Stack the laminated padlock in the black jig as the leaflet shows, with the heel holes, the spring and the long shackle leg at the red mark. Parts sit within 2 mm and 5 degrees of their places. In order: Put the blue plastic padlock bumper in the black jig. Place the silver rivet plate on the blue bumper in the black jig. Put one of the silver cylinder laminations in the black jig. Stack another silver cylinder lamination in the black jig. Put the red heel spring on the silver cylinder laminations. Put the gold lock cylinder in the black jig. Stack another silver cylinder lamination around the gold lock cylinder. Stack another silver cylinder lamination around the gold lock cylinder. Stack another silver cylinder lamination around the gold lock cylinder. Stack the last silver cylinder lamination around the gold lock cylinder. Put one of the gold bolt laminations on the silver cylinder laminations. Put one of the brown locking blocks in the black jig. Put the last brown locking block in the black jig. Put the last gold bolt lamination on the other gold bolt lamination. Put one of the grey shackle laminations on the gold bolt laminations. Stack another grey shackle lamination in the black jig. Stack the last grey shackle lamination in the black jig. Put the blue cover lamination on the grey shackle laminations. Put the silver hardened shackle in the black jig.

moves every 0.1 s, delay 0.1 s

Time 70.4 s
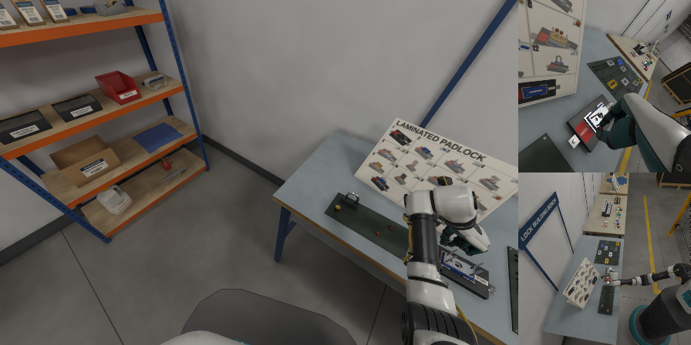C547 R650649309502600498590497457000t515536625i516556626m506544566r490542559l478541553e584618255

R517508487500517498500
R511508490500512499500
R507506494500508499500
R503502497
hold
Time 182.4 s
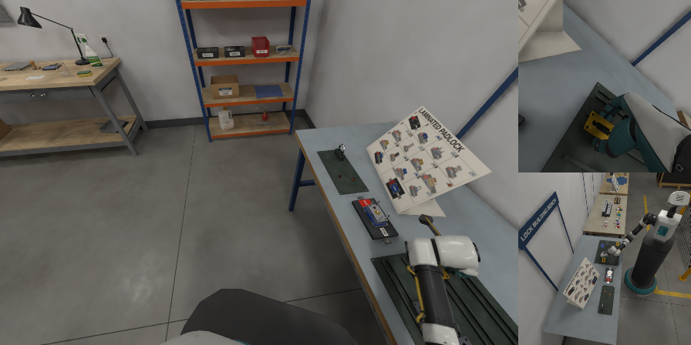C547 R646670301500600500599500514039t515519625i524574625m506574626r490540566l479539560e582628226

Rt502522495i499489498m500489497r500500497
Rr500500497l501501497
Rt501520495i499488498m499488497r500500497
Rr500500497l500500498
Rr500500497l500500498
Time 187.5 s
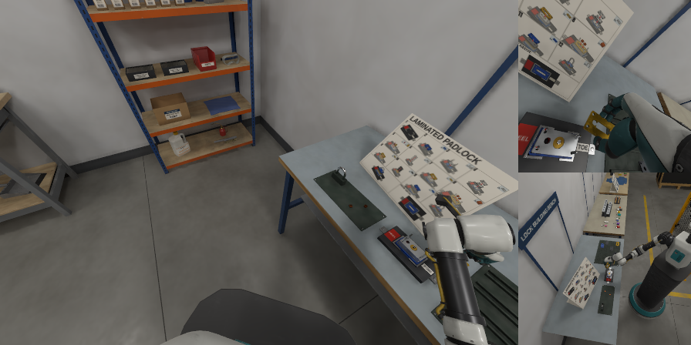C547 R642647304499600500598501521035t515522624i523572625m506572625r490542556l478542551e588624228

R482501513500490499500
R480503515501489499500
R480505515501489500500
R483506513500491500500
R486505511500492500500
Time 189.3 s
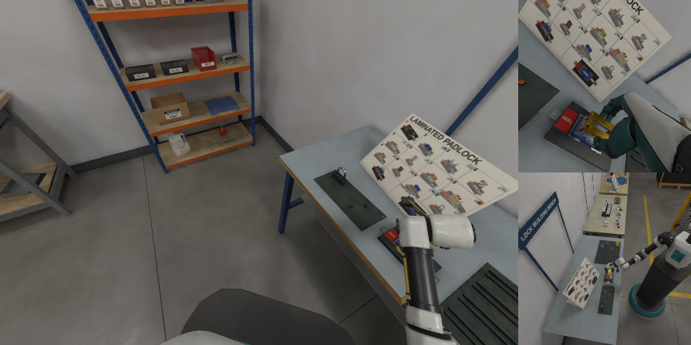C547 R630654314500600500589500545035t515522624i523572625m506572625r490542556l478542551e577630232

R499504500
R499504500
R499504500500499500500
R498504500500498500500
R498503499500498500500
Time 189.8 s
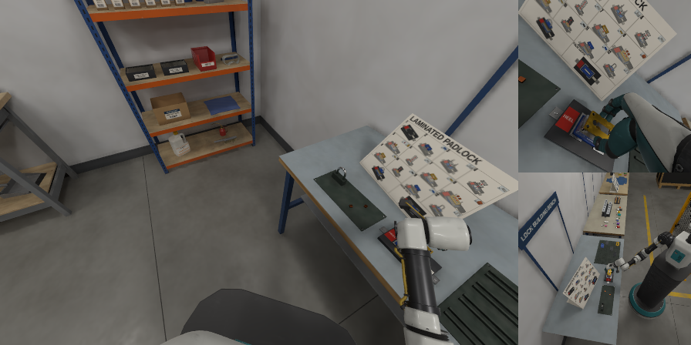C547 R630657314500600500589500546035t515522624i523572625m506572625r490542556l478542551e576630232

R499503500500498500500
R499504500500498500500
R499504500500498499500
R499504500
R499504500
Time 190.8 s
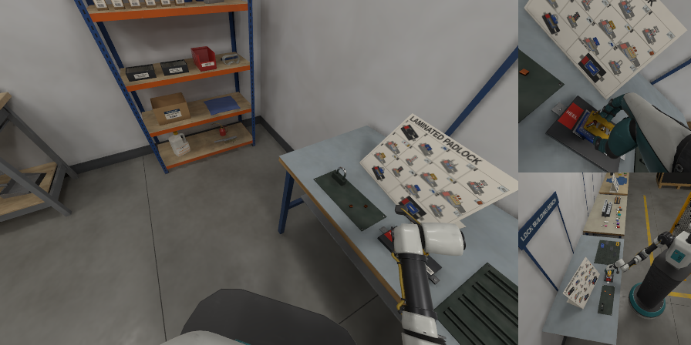C547 R630662314500600500587500549035t515522624i523572625m506572625r490542556l478542551e575631231

R499499500
hold
Rt501516497i500492498m500492498r500501500
Rt500505499i500497499m500497499r500501500
R499498500t500499500i500501500m500501500r500499500
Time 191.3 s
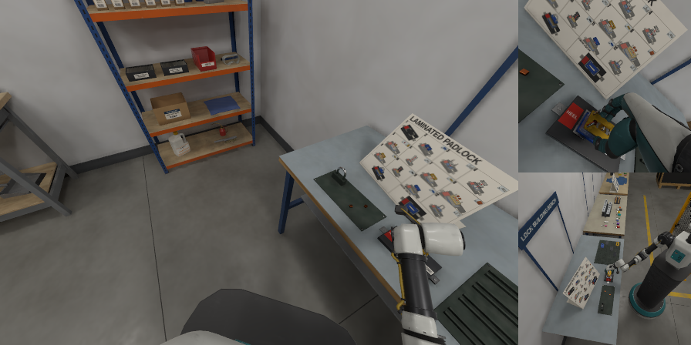C547 R630662314500600500587500549036t515522624i524572625m506572625r490543556l478542551e575631231

R499497500t500497500i500503500m500503500r500499500
R499496500t500495500i500505500m500505500
R499495500t500492500i500508500m500508500r500500503l500499501
R499495499t500494500i500505500m500505500r500499504l501498505
R499490499t500497500r500499507l500499504
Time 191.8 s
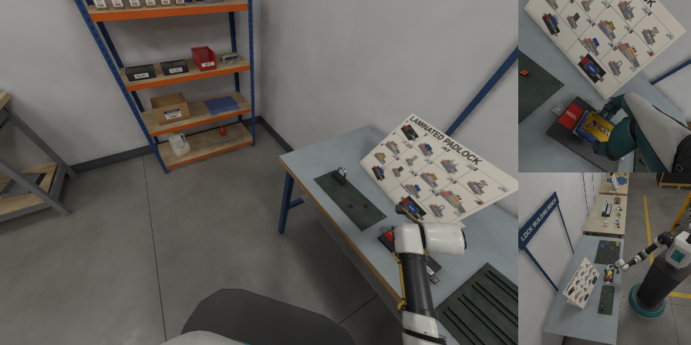C547 R630661314500600500587500549052t515513624i524580625m506580625r490541559l478540553e576631230

R499483500l500499502
R499473501r500499504l500500502
R499467500r500500502
R499470500r500500502
R499478500l500500502
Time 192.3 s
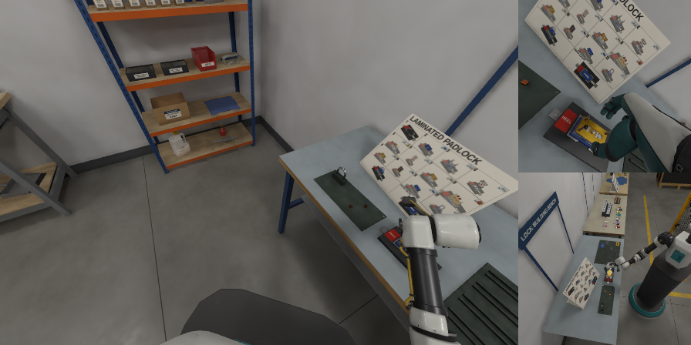C547 R630649314500600500587500549053t515513624i524580625m506580625r490540565l478540557e579629232

R499487500
hold
Rl501500501
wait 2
Ri500501500
Rt500494501i498508501m499489495
Rt500485501i495517501m499473481
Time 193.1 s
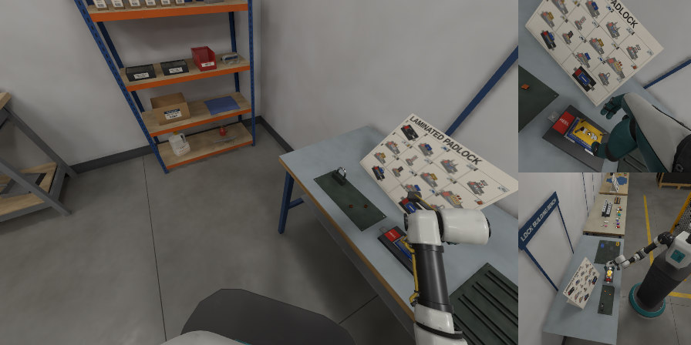C547 R630646314500600500587500549053t515513624i524581625m506579625r490540566l479540559e580628233

Rt500479499i494521499m499468462
Rt500482498i494515497m500479459
Ri498508498m501492473
Ri498503499m501497492
Rm501499496
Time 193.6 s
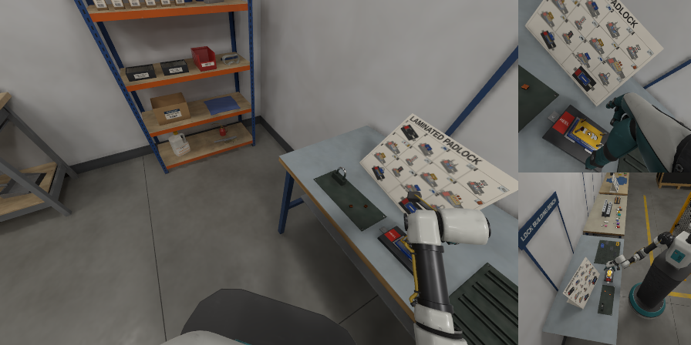C547 R630646314500600500587500549071t515489623i516606624m506544578r490540566l479540559e580628233

Rm500500497
R498499502t500515501i499489501
R497499505500499500500t500516500
R495500511500498500500t500514497i500487499
R492504517500498500500t500510492i500487489
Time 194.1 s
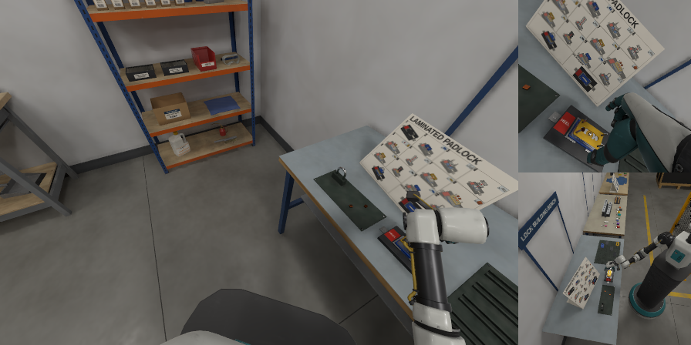C547 R629646316500600500587500550052t515502624i515594625m506544575r490540566l479540559e579628235

R489509524500498500500t501512484i501486483
R487513530500497500500t501510486i501489486
R486516536501496500500t500510491i501490493
R483518542501495500500t500510497i501490499
R482519545500495500500t501512499i501489500
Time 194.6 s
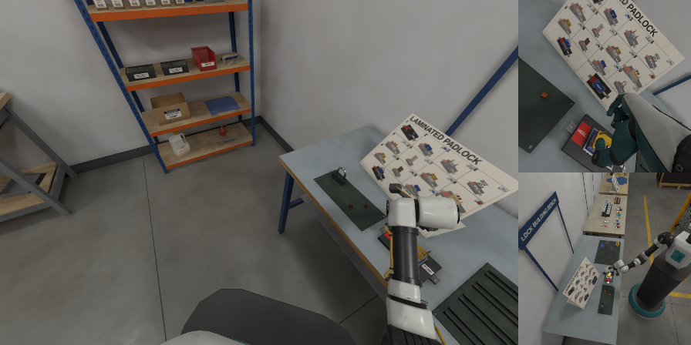C547 R625652328500600500584500554026t516518607i516575608m506544575r490540566l479540559e571629247

R481519546500495500500i501495500
R482520543501495499500t500501500i500499499
R484520538501496499500t500496499i501496498m500500499r500500499
R487520532501496500500t500498500i500498500m501500500r499500500
R490517525501497500500t501502500m501500500
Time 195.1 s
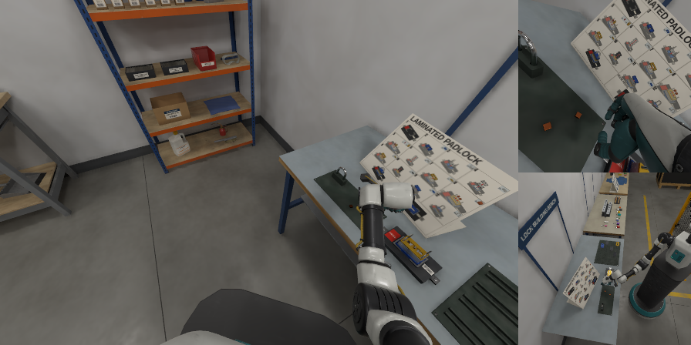C547 R616664352500600499579501561013t517526606i518564607m506544574r490540566l479540559e561621267

R492513518501498500500t501504501m500500501
R494507513t500502499i500496499m499500500
R496503508t500506497i501492497m500500497r501500497l500500498
Rt500501499i500499499m500500499r501500500l500499500
Rt500500501i499503501m500500501
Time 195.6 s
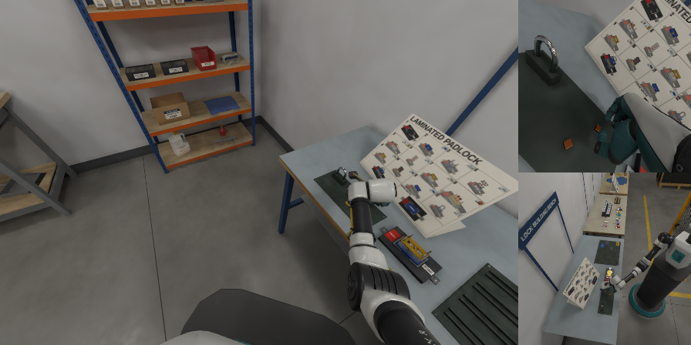C547 R613670360499600500577501563005t518532605i518559606m506543572r490540565l479540558e560618272

R499498499t500498502
hold
hold
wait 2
R499501499
R499504498
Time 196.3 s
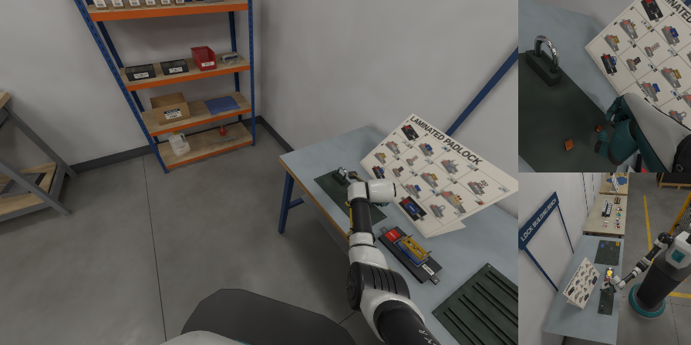C547 R613670360499600500577500563008t518530606i518563608m506543574r490540566l479539559e560618272

R499508498
R499510498500501499500
R499509499
R498506499
hold
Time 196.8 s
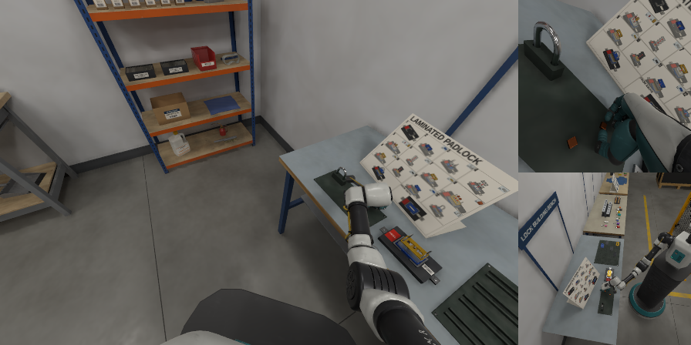C547 R613675360500600500578500563008t518530606i518563608m506543574r490540566l479539559e560618272

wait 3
Ri500501500
hold
Ri500501501
hold
hold
Rt500505500i500495500
hold
Ri501495500
Ri501495500
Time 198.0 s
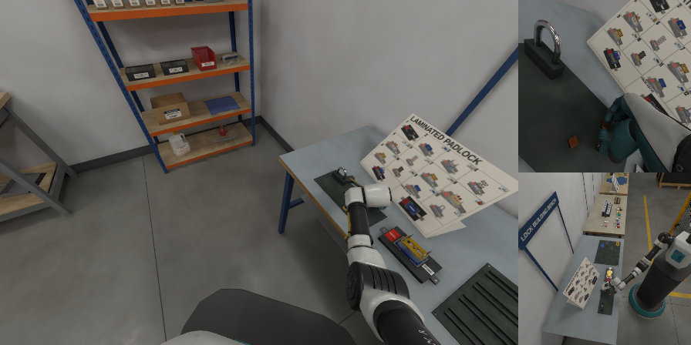C547 R613675360500600500578500563002t518534606i518560608m506543574r490540566l479539559e560618272

Rt500497500i500499500
Rt500500498i500498498m500500499r500500499l500501499
Rt500503497i500497497m500500497r500500497l501500497
Rt500503498l501501497
Rt501503499i501496499m500500497r500500497
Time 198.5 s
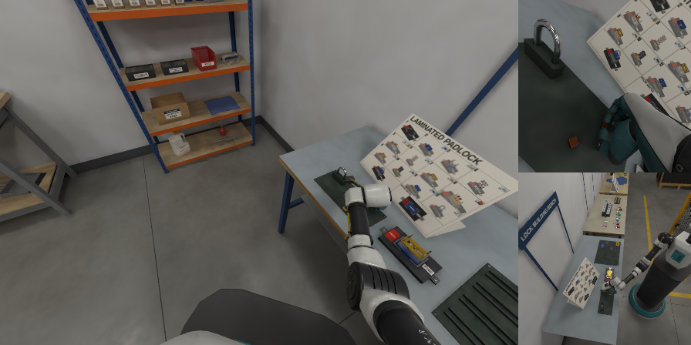C547 R613676360500600500578500563001t518534605i519558607m506543572r491540564l479539557e560618272

Rm500500497r500500497l500500498
Rm500500497l500500498
Rt500504499i501495498m500500497r499500497l500500498
R500495497m500500497l500501498
R501488493500501500500i500495498m500500497r500501497l500501498
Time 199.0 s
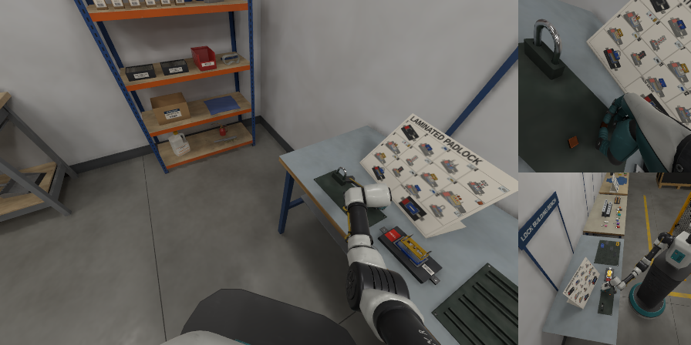C547 R612675360500600500578500563001t518534606i519557608m506544567r490540560l479540554e560618272

R503480487
R506474481500502500500m500501497r500501498l500501498
R509472474500504500500
R511473468500505500500
R514475461500505500500m500501499r500502499
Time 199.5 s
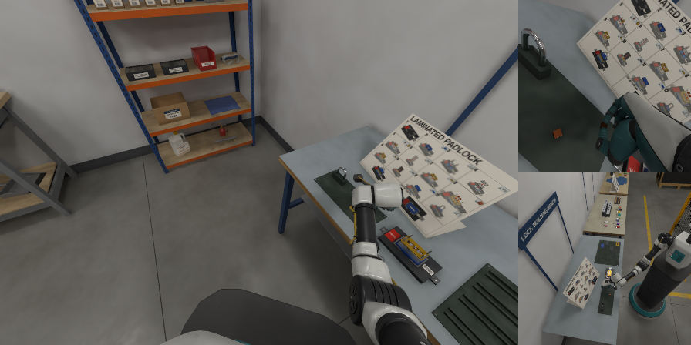C547 R616665351500600501581500559002t518534606i518557608m506545563r490541557l478541551e561624262

R517477454500506500500
R518480452499507500500
R517483452499507500500
R516487457499506500500
R514494463500505500500
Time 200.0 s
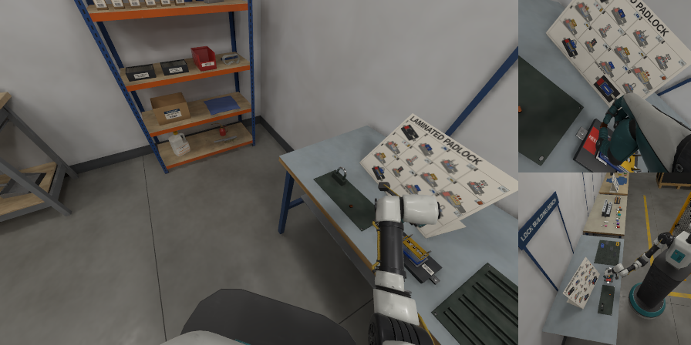C547 R625655328500600501587499550002t518534606i518557608m506545562r490543556l478541551e570630244

R511502470500504500500
R508511476499503501500
R505515484499502500500
R502515491
R500510497500501500500
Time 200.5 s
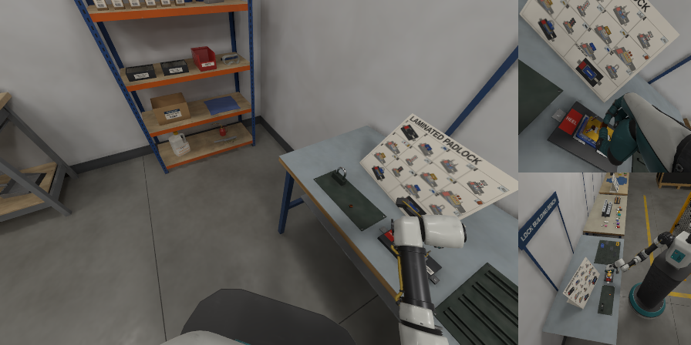C547 R630659315500600500589500545002t518534606i518557608m506545562r490543556l478541551e575631233

R499504499
R499500500
hold
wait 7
R499498501
hold
